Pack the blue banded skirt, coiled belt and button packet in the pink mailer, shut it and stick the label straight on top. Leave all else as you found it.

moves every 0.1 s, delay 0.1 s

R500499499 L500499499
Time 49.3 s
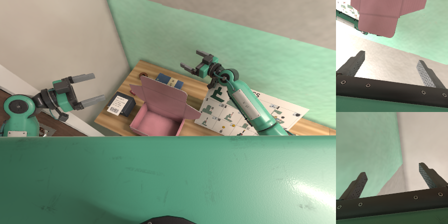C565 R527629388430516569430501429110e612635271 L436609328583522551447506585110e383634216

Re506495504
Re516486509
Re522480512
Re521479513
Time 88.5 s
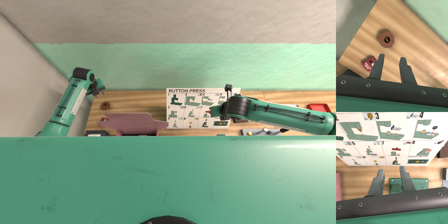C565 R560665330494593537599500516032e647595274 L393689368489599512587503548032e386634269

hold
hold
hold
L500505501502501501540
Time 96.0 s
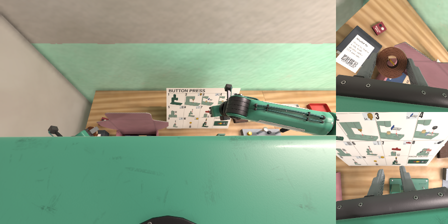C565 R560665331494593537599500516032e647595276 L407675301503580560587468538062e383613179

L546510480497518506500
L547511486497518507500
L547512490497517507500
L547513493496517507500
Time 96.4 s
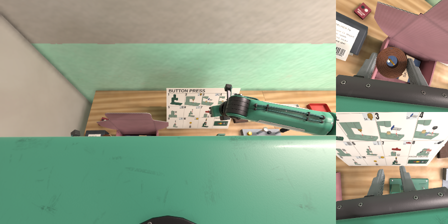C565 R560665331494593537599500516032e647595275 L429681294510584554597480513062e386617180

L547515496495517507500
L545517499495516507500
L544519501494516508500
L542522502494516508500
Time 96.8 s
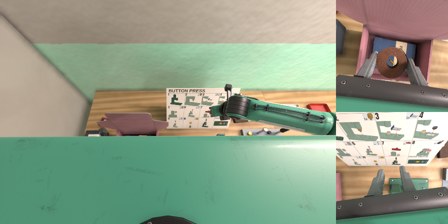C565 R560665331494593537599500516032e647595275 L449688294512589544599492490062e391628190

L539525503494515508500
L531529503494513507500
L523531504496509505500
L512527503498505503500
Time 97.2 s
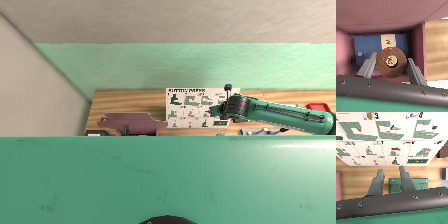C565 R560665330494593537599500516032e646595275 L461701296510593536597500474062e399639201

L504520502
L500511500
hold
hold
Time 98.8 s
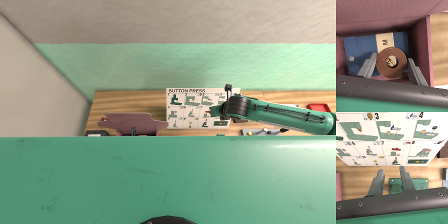C565 R560665330494593537599500516032e647595275 L461709297510593536596501473062e402641204

L500522503
L500520503
L500516502
L500512501
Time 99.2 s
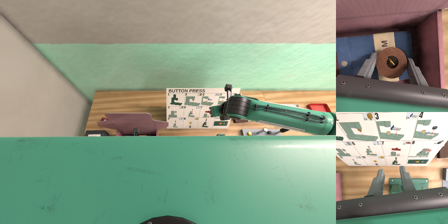C565 R560665330494593537599500516032e647595275 L462719299510593536596501473062e404643206

L500509500
L500508500
hold
hold
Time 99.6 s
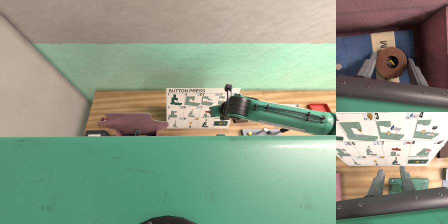C565 R560665330494593537599500516032e647595275 L462723299510593536596500473062e405643207

hold
L499500500500500500517
hold
hold
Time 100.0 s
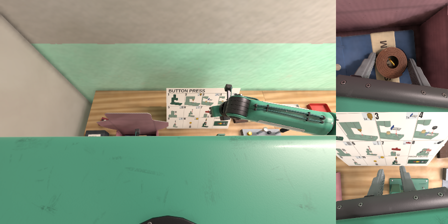C565 R560665330494593537599500516032e647595275 L462723299510593536596500473079e405643207

hold
L500495498
L499486497e494497499
L498476496e491495497
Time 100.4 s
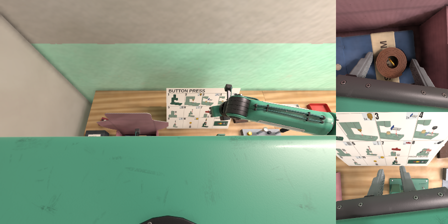C565 R560665330494593537599500516032e647595275 L462720299510593536596500473079e404643207

L498469495e491495494
L498465494e492495493
L498463493
L496463495498499500500
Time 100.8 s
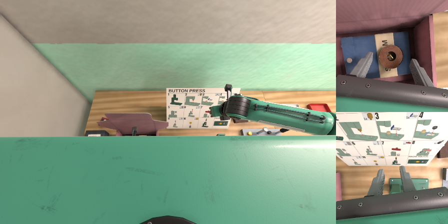C565 R560665330494593537599500516032e647595275 L461706297510593536596500473079e400640204

L492464497495498502500
L486465501491496503500
L479466504487494505500
L471468506485492505500
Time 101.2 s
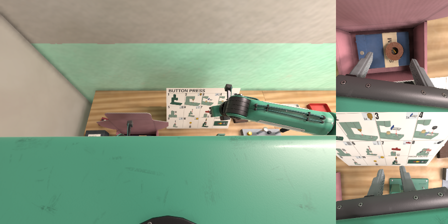C565 R560665331494593537599500516032e647595275 L455691297504597525598502478079e399641208

L464470505484491504500
L456473504486492503500
L449479502489493501500
L445487502493494498500
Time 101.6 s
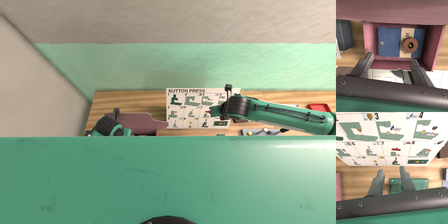C565 R560665330494593537599500516032e647595275 L435679299499600504600501491079e395642216

L445493502497495496500
L445498504500497494500
L446502506503498493500
L447506510506499493500
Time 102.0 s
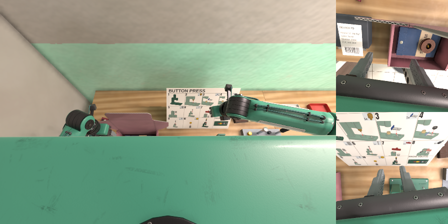C565 R560665330494593537599500516032e647595275 L415679301507600504600493495079e384634211

L448510514508499493500
L451514519510501492500
L454517523512502492500e496495498
L460520530512503494500
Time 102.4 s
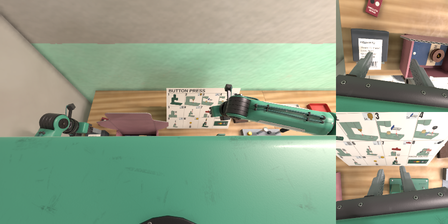C565 R560665330494593537599500516032e647595275 L394685309519597517598482492079e379629207

L468524536512504497500
L478527542511505501500
L488530544508506505500
L499533544505507508500
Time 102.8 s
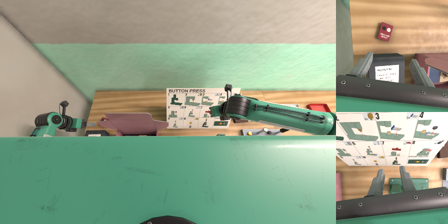C565 R560665330494593537599500516032e647595275 L384697326522593529597483482079e379633218

L507535542502507512500
L510535535500505513500
L510535525499504510500
L507532515499502506500
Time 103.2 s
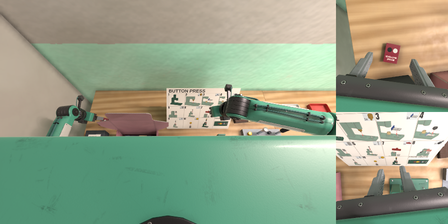C565 R560665330494593537599500516032e647595275 L386712340510595529597498474079e384639234

L504526507
L502516501
L501507499501500500500
hold
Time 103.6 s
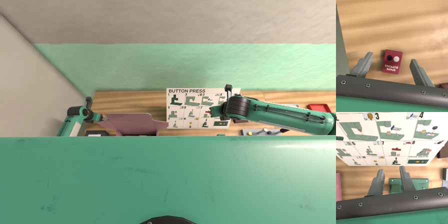C565 R560665330494593537599500516032e647595275 L387720342508596528596500473079e387641238

hold
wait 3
L501499500
hold
hold
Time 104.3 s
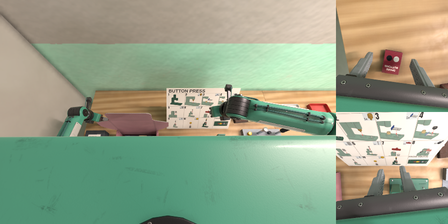C565 R560665330494593537599500516032e647595275 L387720343508595529596500473079e388641238

hold
L501505495e505503498
L502512491500501500500
L502518493
L501519498
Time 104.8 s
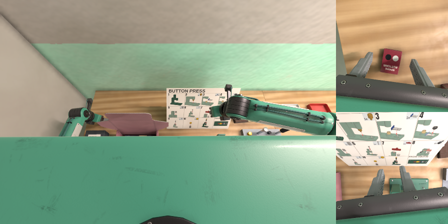C565 R560665330494593537599500516032e647595275 L388723341508596528596500472079e389642237

L501517501
L501512500
L500506499
L500501499
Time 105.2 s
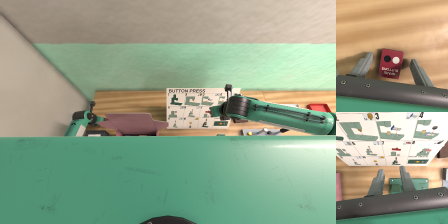C565 R560665330494593537599500516032e647595275 L388730341508596528596500472079e391643239

hold
hold
L500499499500500500496
hold
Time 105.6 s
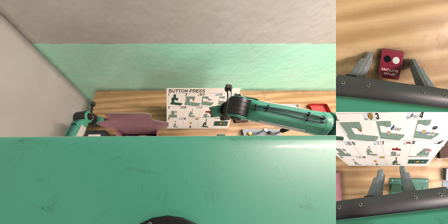C565 R560665330494593537599500516032e647595275 L388730341508596528596500472079e391643239

hold
L500499499500500500496
hold
L500499500500500500496
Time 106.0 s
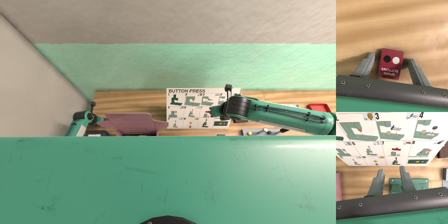C565 R560665330494593537599500516032e647595275 L388730341508596528596500472071e391643239

hold
L500499499500500500496
hold
L500499499500500500496
